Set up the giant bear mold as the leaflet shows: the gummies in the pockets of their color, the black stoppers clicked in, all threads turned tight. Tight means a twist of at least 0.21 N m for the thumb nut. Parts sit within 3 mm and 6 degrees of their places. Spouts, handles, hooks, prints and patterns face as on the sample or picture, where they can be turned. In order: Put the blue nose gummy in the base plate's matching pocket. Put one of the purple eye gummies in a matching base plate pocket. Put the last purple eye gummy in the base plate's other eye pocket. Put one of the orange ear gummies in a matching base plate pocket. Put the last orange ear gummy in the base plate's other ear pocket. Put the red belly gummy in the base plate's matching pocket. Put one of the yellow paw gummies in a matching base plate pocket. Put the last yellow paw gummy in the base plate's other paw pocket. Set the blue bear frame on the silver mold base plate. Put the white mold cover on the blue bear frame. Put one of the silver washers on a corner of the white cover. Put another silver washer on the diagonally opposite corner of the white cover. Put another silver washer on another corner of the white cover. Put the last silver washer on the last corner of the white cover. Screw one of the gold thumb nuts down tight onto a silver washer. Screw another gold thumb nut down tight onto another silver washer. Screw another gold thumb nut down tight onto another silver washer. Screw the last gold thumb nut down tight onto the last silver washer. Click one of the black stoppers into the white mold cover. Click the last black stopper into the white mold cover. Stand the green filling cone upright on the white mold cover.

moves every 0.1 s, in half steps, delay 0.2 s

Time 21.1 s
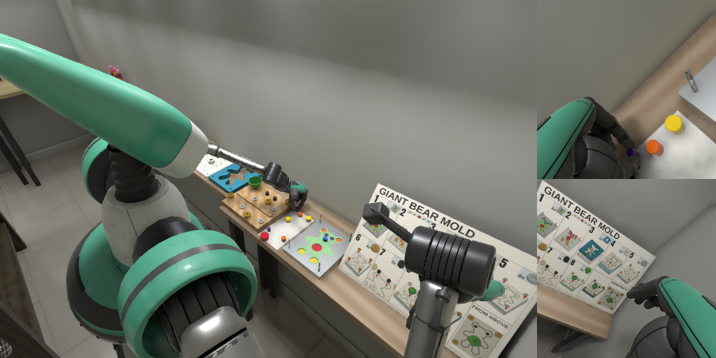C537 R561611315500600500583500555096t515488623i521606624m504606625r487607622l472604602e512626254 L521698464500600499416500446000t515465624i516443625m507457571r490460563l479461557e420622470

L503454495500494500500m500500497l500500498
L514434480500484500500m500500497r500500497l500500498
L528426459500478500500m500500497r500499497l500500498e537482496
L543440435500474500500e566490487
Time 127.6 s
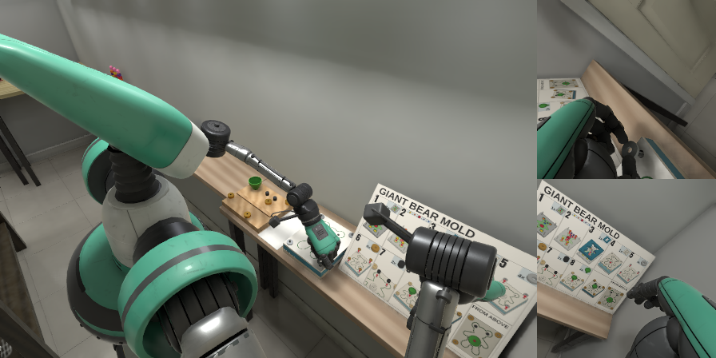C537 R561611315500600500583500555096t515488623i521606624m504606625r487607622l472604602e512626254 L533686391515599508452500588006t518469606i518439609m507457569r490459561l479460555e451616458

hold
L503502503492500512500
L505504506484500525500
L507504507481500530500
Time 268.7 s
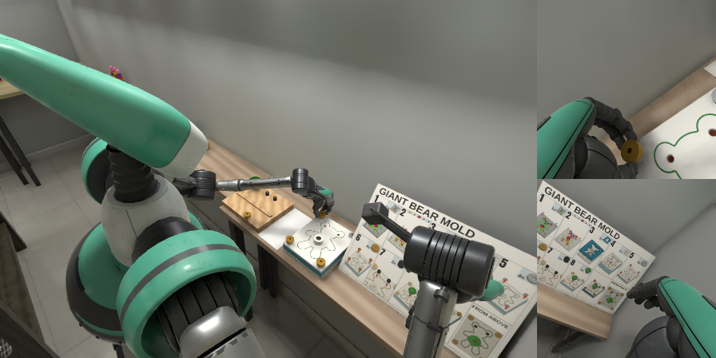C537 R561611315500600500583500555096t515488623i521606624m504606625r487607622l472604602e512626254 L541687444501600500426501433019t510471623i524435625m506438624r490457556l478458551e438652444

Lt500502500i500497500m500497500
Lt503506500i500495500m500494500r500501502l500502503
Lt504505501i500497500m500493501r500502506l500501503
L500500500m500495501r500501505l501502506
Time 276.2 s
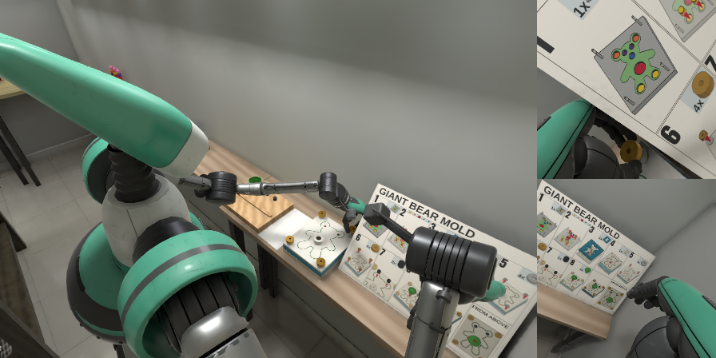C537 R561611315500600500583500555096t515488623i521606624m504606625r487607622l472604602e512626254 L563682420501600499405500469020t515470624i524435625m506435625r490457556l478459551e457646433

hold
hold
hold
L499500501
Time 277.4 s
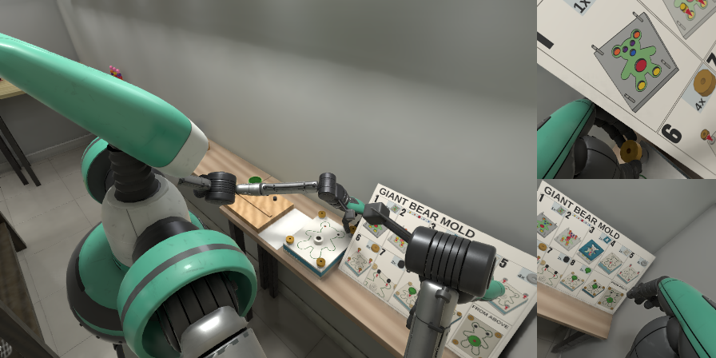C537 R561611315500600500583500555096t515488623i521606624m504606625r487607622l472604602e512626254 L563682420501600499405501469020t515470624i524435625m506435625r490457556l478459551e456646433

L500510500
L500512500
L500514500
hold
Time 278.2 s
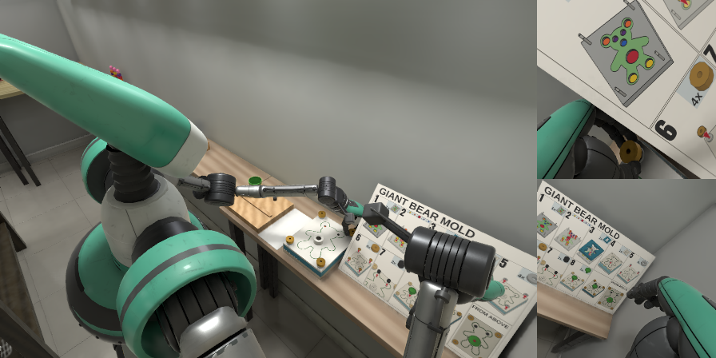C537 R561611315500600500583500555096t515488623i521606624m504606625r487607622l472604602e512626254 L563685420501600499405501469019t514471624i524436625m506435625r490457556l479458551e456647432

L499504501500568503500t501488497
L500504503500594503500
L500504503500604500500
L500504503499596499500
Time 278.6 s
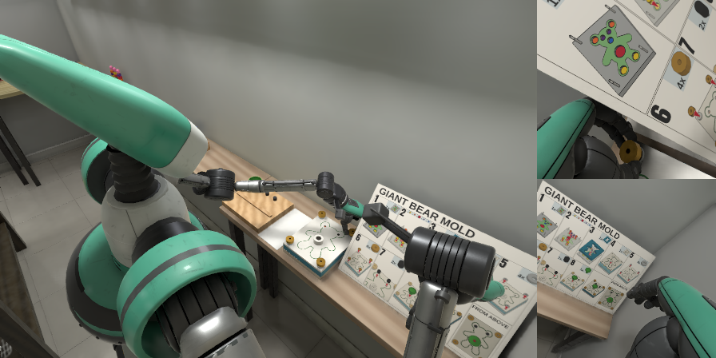C537 R561611315500600500583500555096t515488623i521606624m504606625r487607622l472604602e512626254 L563685420500600500400500510020t514471624i524436625m506435625r490457556l479458551e456644437

L500502500499564499500
hold
L500502500500508500500
hold
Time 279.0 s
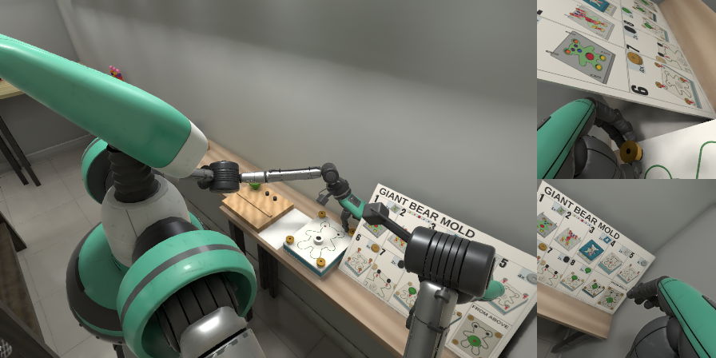C537 R561611315500600500583500555096t515488623i521606624m504606625r487607622l472604602e512626254 L563685421501600500415501553020t515471624i524436625m506436625r490457556l479458551e460639437

hold
hold
L500502500500504500500t499493498i500502499m500503499
L500500500500506500500t500499500i500501500m500501500
L500500500500502500500t500501500i500499500m500499500
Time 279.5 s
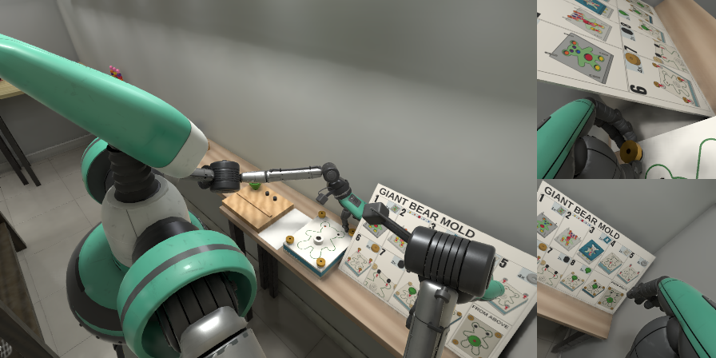C537 R561611315500600500583500555096t515488623i521606624m504606625r487607622l472604602e512626254 L563685421501600500416501554020t515471624i524436625m506436625r490457556l479458551e460639437

L500500500500490500500t500502500i500498500m500498500
L499502501500454500500t500502500i500497500m500498500
L499500501500418500500t500502500i500497500m500497500
L499500499500396500500m500498500
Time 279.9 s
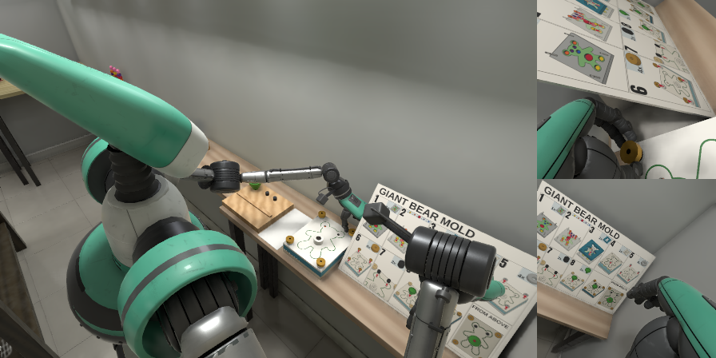C537 R561611315500600500583500555096t515488623i521606624m504606625r487607622l472604602e512626254 L563686421501600500411501545024t515473625i524434625m506433625r490457556l479458551e458640438

L500498497500388500500t500497499i500501500m500501500r500503507l500502506
L502498496500386500500t500496499i500504500m500504500r500503510l500502508
L502498496500390500500t500496500
L500498497501420499500t500501500i499499500m501500500
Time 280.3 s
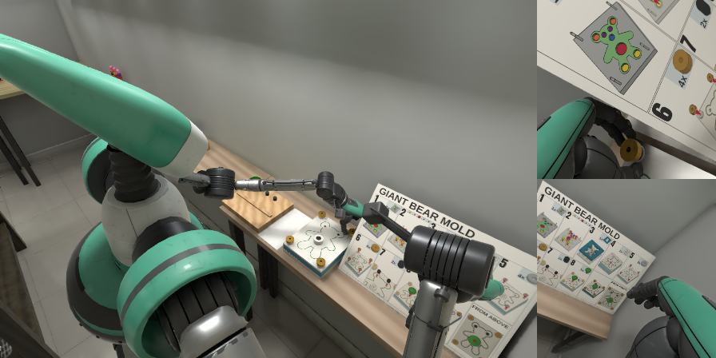C537 R561611315500600500583500555096t515488623i521606624m504606625r487607622l472604602e512626254 L563686421500600499404500472024t515472624i524433625m506433625r490460562l478460556e456646434

L500498500501460499500t501496499i499500499m500501499r500500501
L499500501501520501500t502491497i499502499m500503498r500500497l501500498
L499500501500576503500t501492498m500503499
L499500501500608500500t501494499i500502500r500500497l501500497
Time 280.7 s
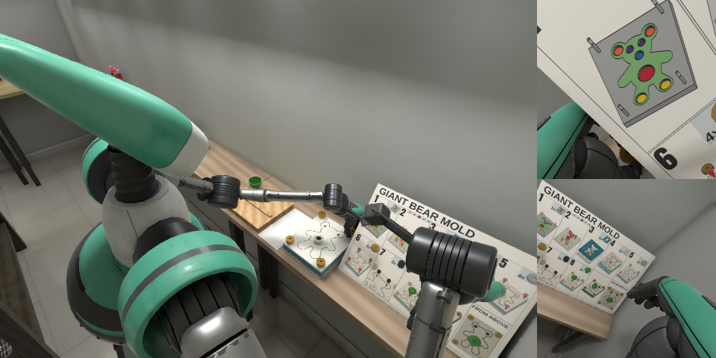C537 R561611315500600500583500555096t515488623i521606624m504606625r487607622l472604602e512626254 L563686420501600499417500445022t515471624i523434625m506434625r490460565l478461559e459646429

L500500503500616500500t499494499i500503500r500500497l501500498
L501500501500614500500t499493498i500504499m500503499l500500498
L501498501497610500500t499494498l500500498
L500498500497580497500t500497500i500501500m500501500r500499500l500500499
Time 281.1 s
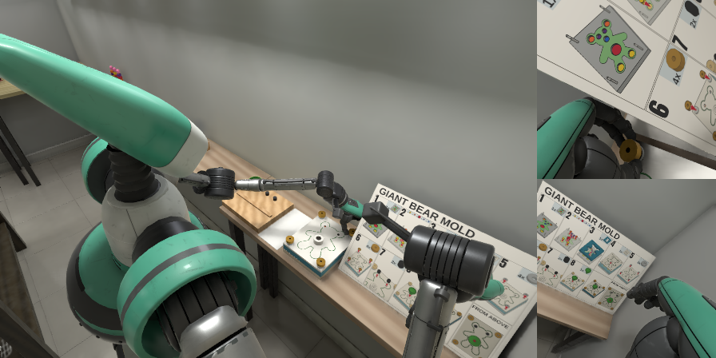C537 R561611315500600500583500555096t515488623i521606624m504606625r487607622l472604602e512626254 L563686421500600500404500527021t516470624i524434625m506435625r490460561l479460555e456643438

L500498500497540497500t500501500i500499500m500499500r500500502l500500501
L500498500500482500500t500501500i500498500m500498500
L500500500499432501500t500501500i500498500m500498500r500500501
L499500499500402500500
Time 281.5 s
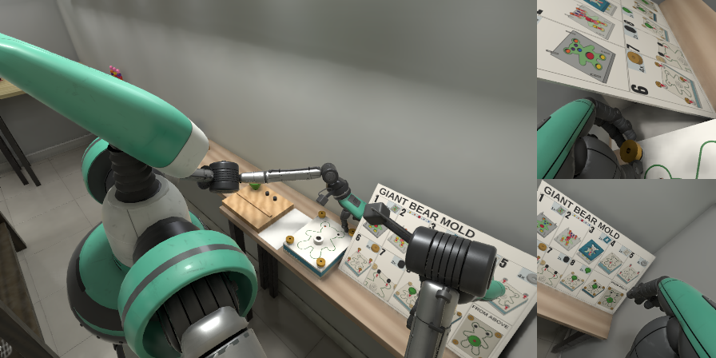C537 R561611315500600500583500555096t515488623i521606624m504606625r487607622l472604602e512626254 L563686421501600500411501546023t516472624i524433625m506434625r490460562l479460556e458640438

L499500496500392500500i500501500
L502498496500390500500t499501500i500503500m500504500r500500504l500501504
L503500497500390500500i500504500e527508452
L501498499501410499500t499500500i500499500m500499500l500500503
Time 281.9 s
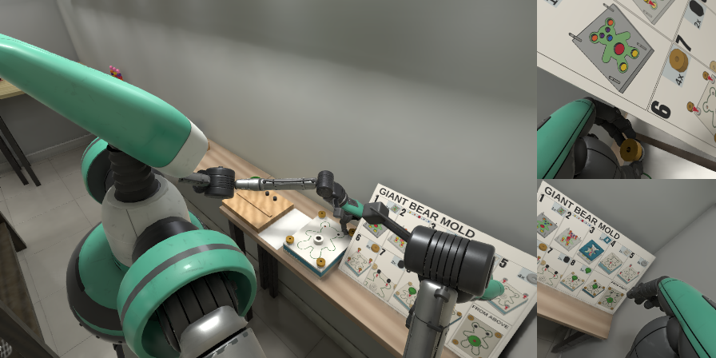C537 R561611315500600500583500555096t515488623i521606624m504606625r487607622l472604602e512626254 L563686420500600499403500477025t516473624i524433625m506433625r490460563l479461557e456646435

L500498500503446500500t500495499i499500500m500499500
L499498501503502500500t501490498i499501499m500502499r500500497l501499498
L499500501501562501500t501488497i499504499m500505498
L497500503500602500500i500504499l501500497
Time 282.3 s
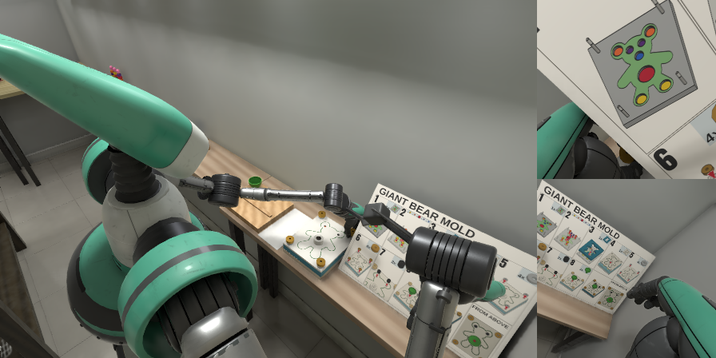C537 R561611315500600500583500555096t515488623i521606624m504606625r487607622l472604602e512626254 L563686420501600499418500442022t515471624i523434625m506434625r490460566l479461559e460646429

L498500504500616500500r500500497
L501500504499616499500t499491498l500500498
L503498503499612499500r500500497l500500498
L501498501499590499500t499496499i500502500m500502500r500500499l500500499
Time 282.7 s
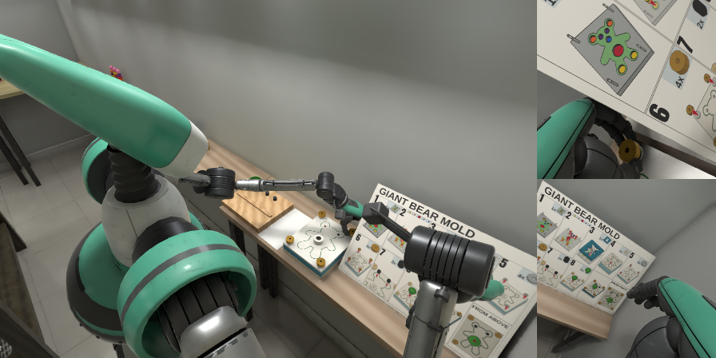C537 R561611315500600500583500555096t515488623i521606624m504606625r487607622l472604602e512626254 L562686420500600500401500512020t517470624i524435625m506434624r491460562l479461556e456643438

L501498501499554499500t500499500i500499500m500499500r500500502l500500501
L501498501499500499500t500501500r500500502
L500500500500446500500i500498500m500498500
L499500499500408500500m500499500
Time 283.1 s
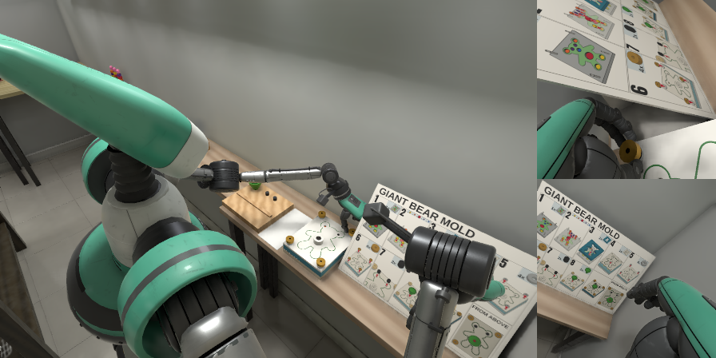C537 R561611315500600500583500555096t515488623i521606624m504606625r487607622l472604602e512626254 L563686421500600500412500548022t517471624i524434625m506433624r491460562l479461556e459639438

L499500499500392500500
L501500499500386500500t498498501i500498501m500504501r499500504l500500503
L501500499500386500500
L501498499501404499500t499501500
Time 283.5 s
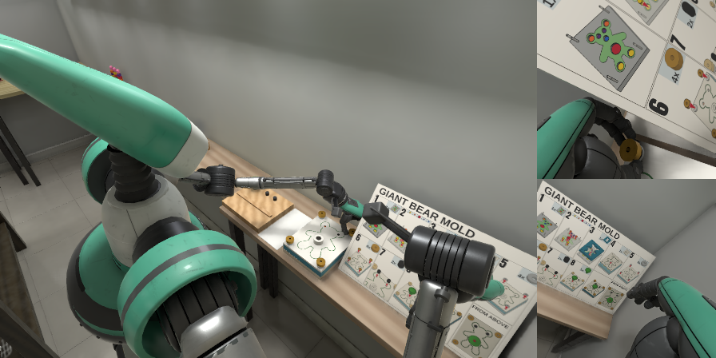C537 R561611315500600500583500555096t515488623i521606624m504606625r487607622l472604602e512626254 L563686421500600499404500471024t515472625i524431625m506434625r490460564l479461558e456645436

L501498499501440499500t501496498i500502499m500500499r500499500
L500500500501490501500t502491497i499505499m500503498r500499498l500500498
L499500499501550501500t502487497i499506499m499504498r500500497l501500497
L499500501500594500500t502489497r500500497
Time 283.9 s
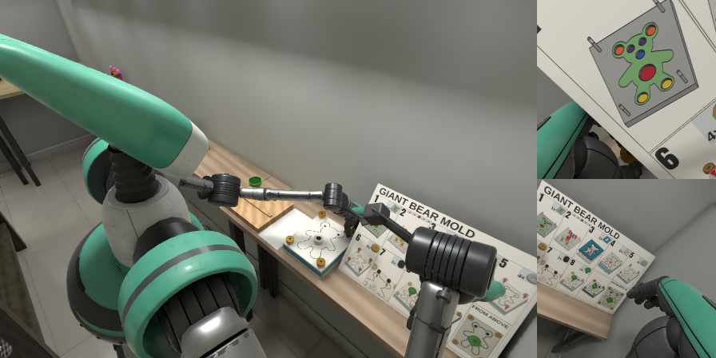C537 R561611315500600500583500555096t515488623i521606624m504606625r487607622l472604602e512626254 L563686420501600499419500441022t514471624i524433625m507434625r490460565l478460559e460646429

L499500501500614500500m500505498r500500497l501499498
L501498501500616500500t500491498i500504499r500500497l501500498
L501498501499614499500t498491498r500500497l500500498
L503498500497596500500r500500497l500500498
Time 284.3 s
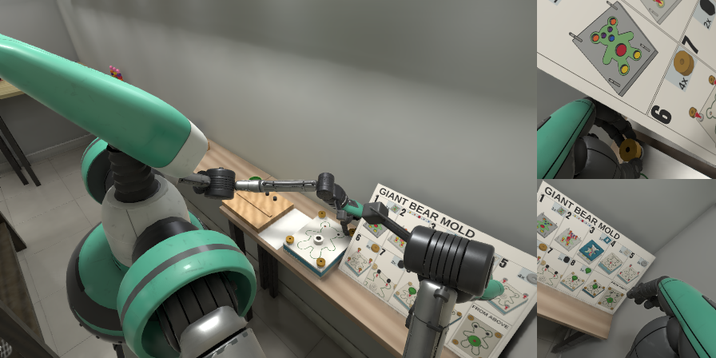C537 R561611315500600500583500555096t515488623i521606624m504606625r487607622l472604602e512626254 L562686420500600500400500508020t517469624i523434625m506434625r490460562l479460556e456644438

L501498499497556497500
Li499503499r500499497l500499498
L500498500499504499500
Lt498493498i500501500m500503499l500499498
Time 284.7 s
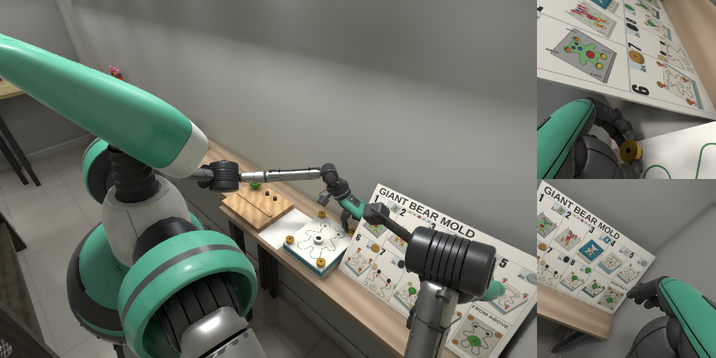C537 R561611315500600500583500555096t515488623i521606624m504606625r487607622l472604602e512626254 L563686421501600500413501549020t516470624i524435625m506434625r490459558l478459553e459639438

Lt498494498r500499499
Lt498495499m500503499
L501498499500502500500t500498500i500501500m500501500
L500498500500504500500t501500500i499500500m500499500r500501500l500500501
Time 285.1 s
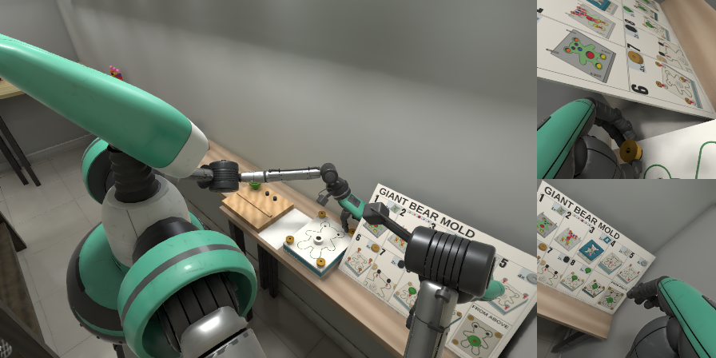C537 R561611315500600500583500555096t515488623i521606624m504606625r487607622l472604602e512626254 L563686421501600499413501550021t515470624i524434625m506434625r490458557l478459552e459639438

L500500500500474500500t500501500i500499500
L500500500500432500500t500501500i500497500m500498500
L499500499500402500500t500501500m500498500
L499500499500392500500m500499500
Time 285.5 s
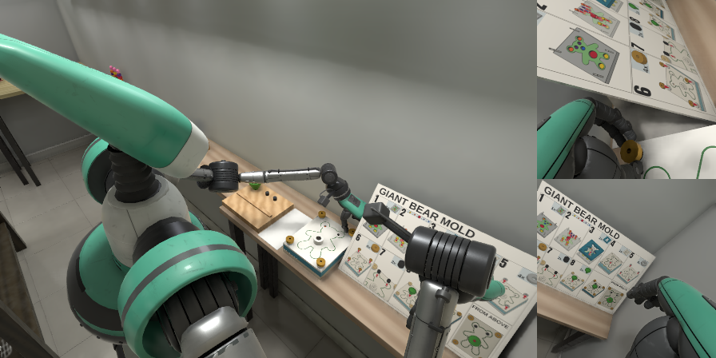C537 R561611315500600500583500555096t515488623i521606624m504606625r487607622l472604602e512626254 L563686421500600500405501532024t516472625i524433625m506433625r490459557l478459552e457641439

L500500497500390500500t499498500i500501500r500500509l501502507
L500500497500390500500t500493498i499503499m500503499r500500508l501502506
L500500497500410500500t500489497i499505499m500505498r500499504l501501503
L500500500503448500500t500499500i500504500m500504500r500500503l500500502
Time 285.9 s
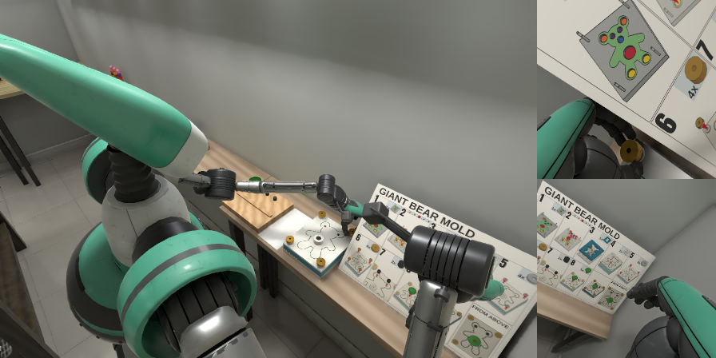C537 R561611315500600500583500555096t515488623i521606624m504606625r487607622l472604602e512626254 L563686420501600498409500459024t515471625i524433625m506432625r490460563l479461557e457646433

L501500501503504500500t502497499i500501500m500500501r500500501
L500500503501562501500t503493499i500502500m500502500r499500500l501500500
L499500501500600503500t503487497i499503499m500503499r500500497l501500497
L499500501500614500500t501488497m500504498r500500497e480478553
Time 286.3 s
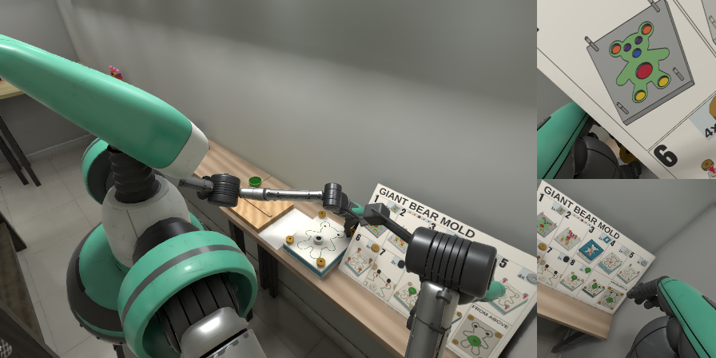C537 R561611315500600500583500555096t515488623i521606624m504606625r487607622l472604602e512626254 L563686420501600499411500455022t515471624i524434625m506434625r490460565l479461559e458646432

L501500501499614499500t499489497i499505499m500505498r500500497
L501498501499610499500r500500497l500500498
L501498501499590499500t499494498i500503499m500503499r500500499l500500499
L503498500499554499500t500499500i500500499m500500501r500500501l500500501
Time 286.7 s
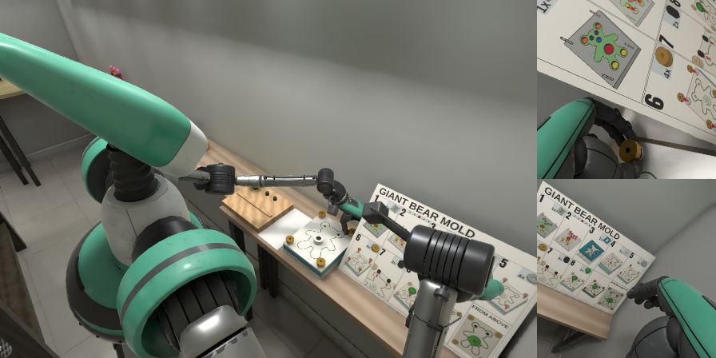C537 R561611315500600500583500555096t515488623i521606624m504606625r487607622l472604602e512626254 L563686421500600500405500530020t517469624i523434625m506434625r490460561l479461556e457641439

L501498499499504499500t500501500i500499500m500499500
L499498499500450500500t500501500i500498500m500498500e479526503
L497500500499412501500t499501500i500497501m500497500
L499500499500392500500
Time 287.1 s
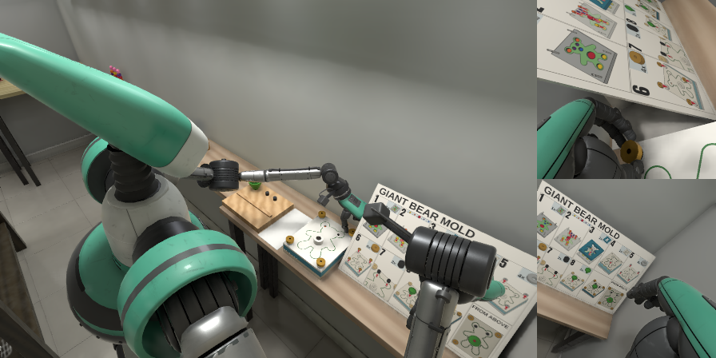C537 R561611315500600500583500555096t515488623i521606624m504606625r487607622l472604602e512626254 L563686421501600500408501538024t517472625i524433625m506433625r490460562l479461556e457640439

L500500497500386500500t498500500i500503500m500504500r500500504l500500503
L502500496500386500500t499499500i500501500m500501500
L501500499501400499500t499494498i500503499m500503499r500500502l500500502
L500500500503436500500t500490497i500504499m500504498r500500498l500500498
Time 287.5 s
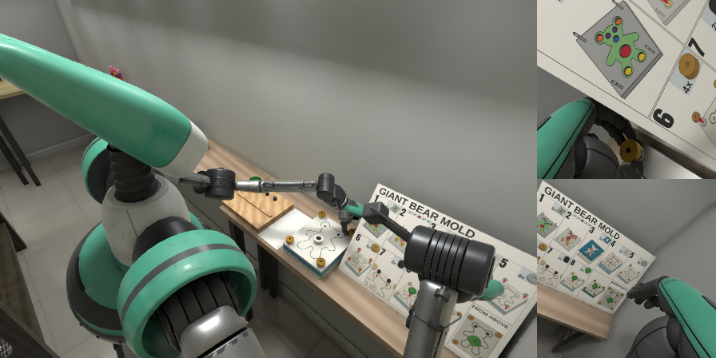C537 R561611315500600500583500555096t515488623i521606624m504606625r487607622l472604602e512626254 L563686420500600498407500464024t515472625i524433625m506433626r490460565l479461559e457646433

L499500501501484501500t501487497i499505499m500505498l501500497
L500500503501544501500r500500497
L500500503500590500500t503489498r500500497l501499498
L499500501500612500500m500503499l500500498
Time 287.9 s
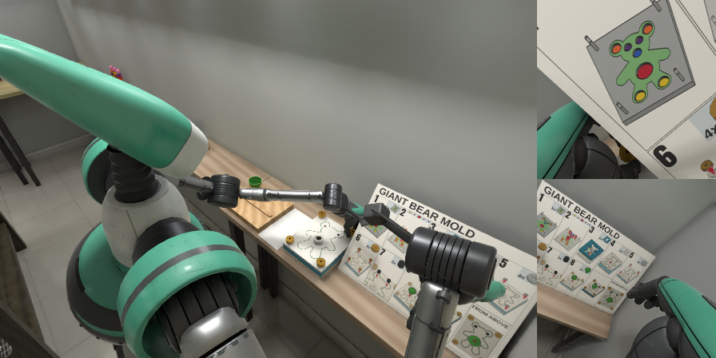C537 R561611315500600500583500555096t515488623i521606624m504606625r487607622l472604602e512626254 L563686420500600499413500450020t514470624i523434625m506435624r490460563l479461557e458646430

L501500501500616500500t501490497r500500497l500500498
L501500501500614500500i500505498r500500497l500500498
L501498501499600499500t500494498i500504499m500502499r500500499
L501498499499564499500t500498500i500501500m500501500r500500501l500500501
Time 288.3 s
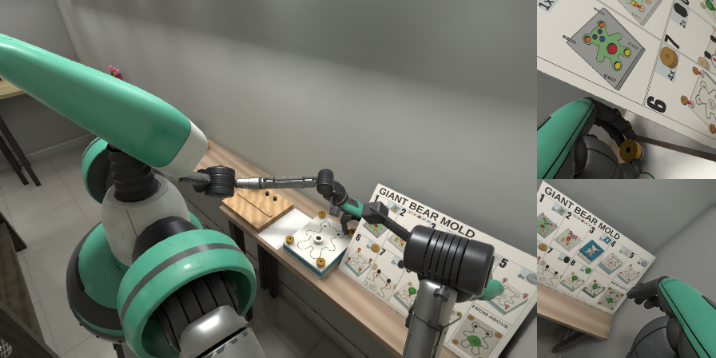C537 R561611315500600500583500555096t515488623i521606624m504606625r487607622l472604602e512626254 L563686421500600500403500525020t516469624i523433625m506435625r491460560l479460554e456642438

L501498499499518499500t500501500i500499500m500499500
L499500499499460501500i500498500m500498500
L499500499499416501500t500501500i500497500m500497500r500500501
L499500499500394500500t500501500m500497500
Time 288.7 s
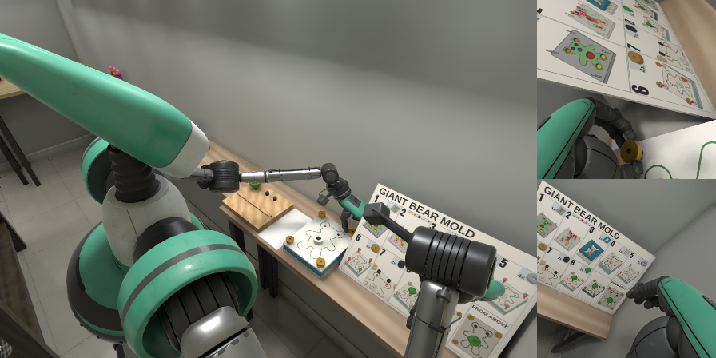C537 R561611315500600500583500555096t515488623i521606624m504606625r487607622l472604602e512626254 L563686421500600500406500534024t515472624i524432625m506433625r491460561l479460555e458640438

L500500497501386499500t499500500i500502500m500502501r499500505l500501505
L502500496501386499500t499499500i500504500m500504501
L500500497501394499500i500504500
L500498500501428499500t500499500i500499500m500501500
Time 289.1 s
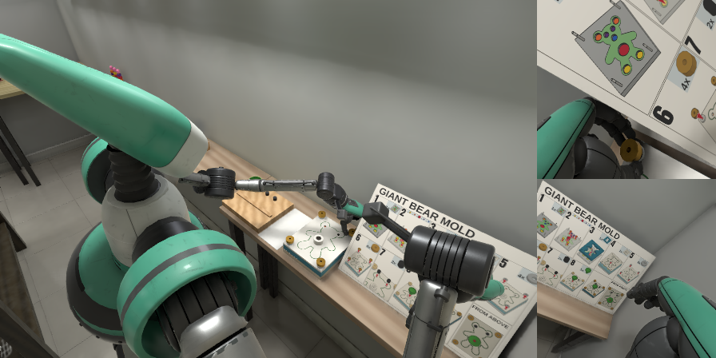C537 R561611315500600500583500555096t515488623i521606624m504606625r487607622l472604602e512626254 L563686420500600499405500468024t515472624i524433625m506434626r490460565l478461559e457646434

L500500500500472500500t501493499i500501500m500502499r500499499l501500499
L499500501501532501500t502489497i499503499m500504498r500500497l501500497
L499500501501582501500t502488497m500505498
L500500503500610500500t501490497r500500497l501500497
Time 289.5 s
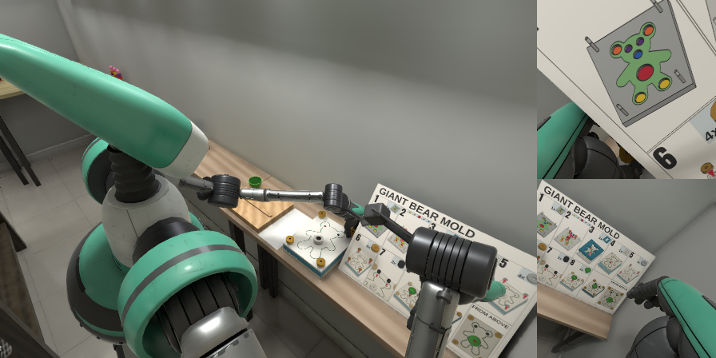C537 R561611315500600500583500555096t515488623i521606624m504606625r487607622l472604602e512626254 L563686420500600499415500447021t515471625i523434625m506434626r490460565l479461559e459646430

L500500503499616499500i500504499m500505498r500500497l501499497
L500498503499614499500t499490497
L501498501499604499500r500500497l500500498
L503498500499568499500r500499497l500500498
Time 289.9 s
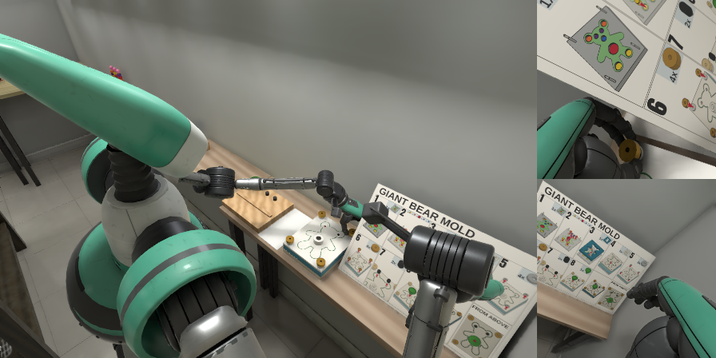C537 R561611315500600500583500555096t515488623i521606624m504606625r487607622l472604602e512626254 L562686420500600500402500521020t516470624i524434625m506434625r490460561l479460555e456643438

L501496499499530499500
hold
Lt498490497i499503499r500499498l500499498
Lt498493499i500501500m500503499
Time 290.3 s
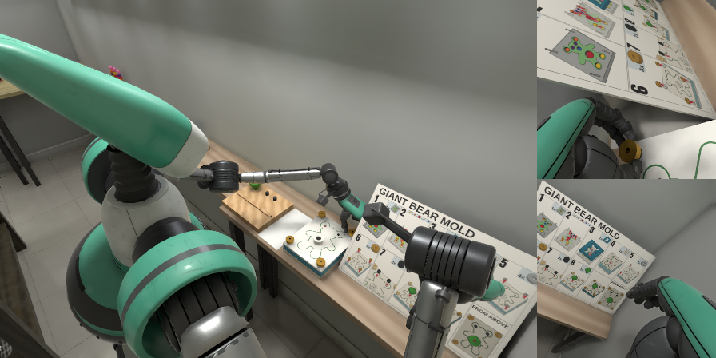C537 R561611315500600500583500555096t515488623i521606624m504606625r487607622l472604602e512626254 L563686421501600500413501549020t516470624i524435625m506435625r490459558l479460553e459639438

hold
Lt499494499m500502499r500499499
L500498500500504500500t500498499i500501500m500501500r500500501
L501498501500500500500t500500499i499500500m500499500l500500501
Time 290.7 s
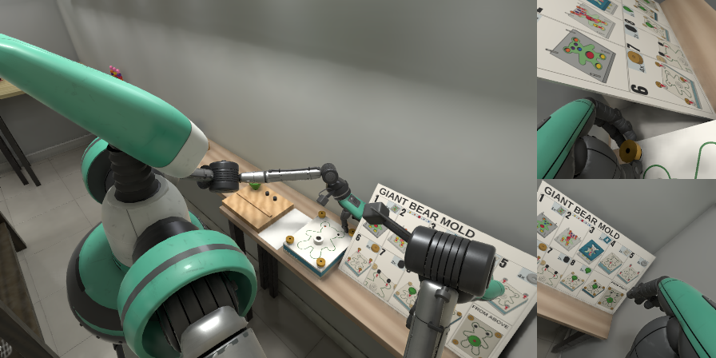C537 R561611315500600500583500555096t515488623i521606624m504606625r487607622l472604602e512626254 L563686420501600499413501549021t516471625i524434625m506435625r490458557l478459551e459639438

L501500501500466500500t500501500i500499500m500499500
L500500500500424500500t500501500i500498500m500498500
L497502497500398500500t500501500i500498500m500498500
L499500499500388500500t499498500i500501500m500502500r500501507l501501506
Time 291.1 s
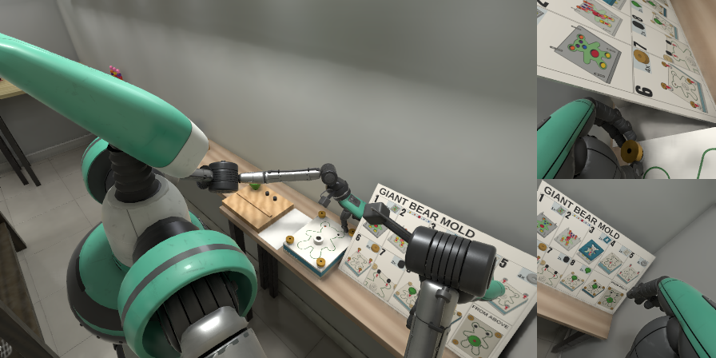C537 R561611315500600500583500555096t515488623i521606624m504606625r487607622l472604602e512626254 L563686421500600499404500528024t516473625i524433625m506433625r490459558l478459552e457642439

L500500497500388500500t499497500i500501500m500502500r500501508l501502507
L501500499501394499500t500493499i500503500m500504499r500501506l501501505
L501500499503424500500t501489497i499504499m500504498r500499499l500499499
L500500500501462501500t502488497i499505499m500505498r500500497l501500497
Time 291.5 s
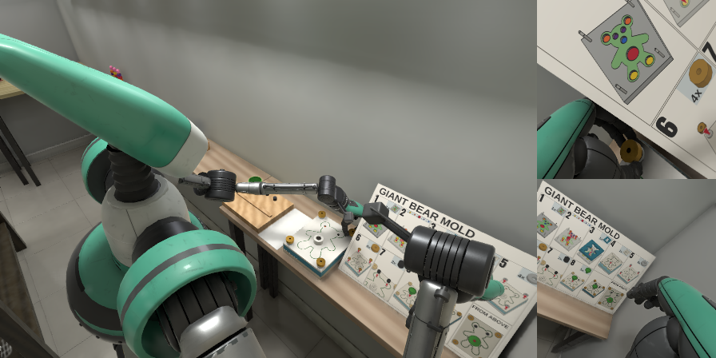C537 R561611315500600500583500555096t515488623i521606624m504606625r487607622l472604602e512626254 L563686420501600498414500448022t514472625i524434625m507434625r490460565l479461559e457646432

L499500501501522501500t502488497i499505499m499506498l501500497
L499500501501576501500r500500497l501499498
L499500501500608500500i500504499l500500498
L499500501500616500500t500489497r500500497l500500498
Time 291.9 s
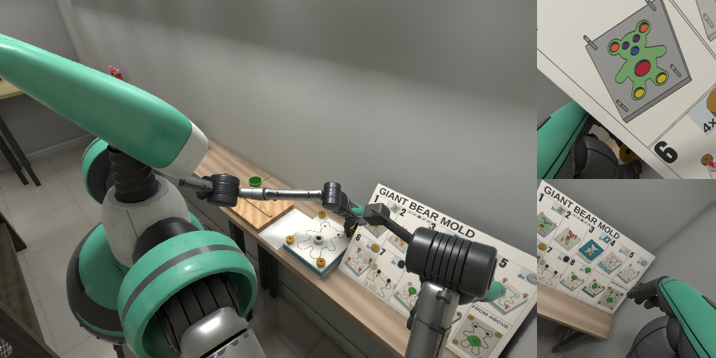C537 R561611315500600500583500555096t515488623i521606624m504606625r487607622l472604602e512626254 L563686420500600499408500461020t516470624i523436625m506435625r490460562l479461555e457646432

L500500503500612500500t499489497r500500497l500500498
L501500501499604499500t499491498
L501498501499574499500t499496499i500502499m500502499r500499500
L501498501499536499500t500501500i500499500m500499500r500500502l500500501
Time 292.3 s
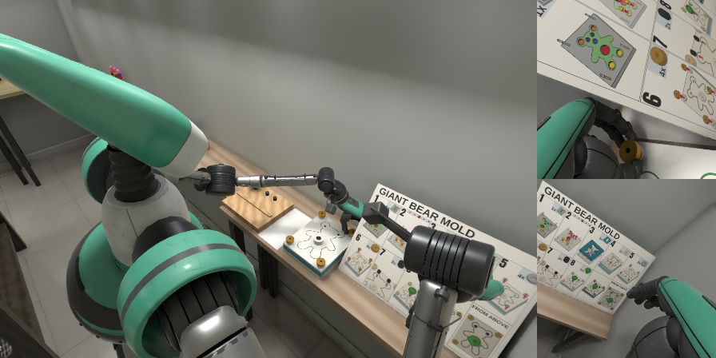C537 R561611315500600500583500555096t515488623i521606624m504606625r487607622l472604602e512626254 L563686420500600500406500535020t516470624i524436625m506435625r491460558l479460553e457641438

L500500500499482499500i500498500m500498500
L500500500500432500500t500501500i500498500m500498500
L499502499500400500500t499501500i500497500m500497500
L499500499500388500500t499499500i500499500m501500500r500500502l500501502
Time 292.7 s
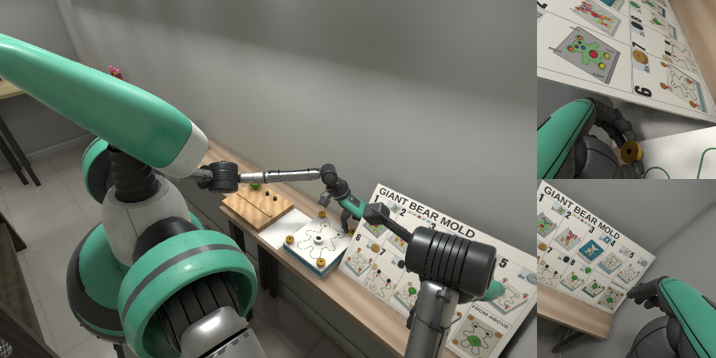C537 R561611315500600500583500555096t515488623i521606624m504606625r487607622l472604602e512626254 L563686421500600500405500530023t517472625i524434625m506433625r491460560l479460554e457642439

L500500497500388500500t499498499m501500500r499500506l500501506
L500498497500394500500t499493499i499503500m500503500r499500505l500500505
L501498499501420499500t500489497i499504499m500504499r500499500l500499501
L500500500501456499500t501488497i499505499m500505498r500500497l501499497
